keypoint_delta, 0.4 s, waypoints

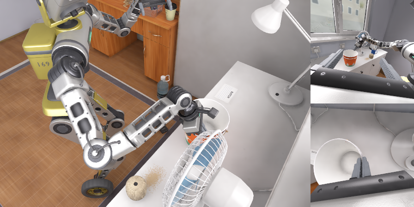R 180 690 489, 50 87 0, -20 11 -97, 3. L 9 465 972, 18 7 -98, -98 11 -18, 110. Camera 858, 0 74 67, 100 0 0

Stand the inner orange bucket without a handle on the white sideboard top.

R504391507497502495499501504 L500500500
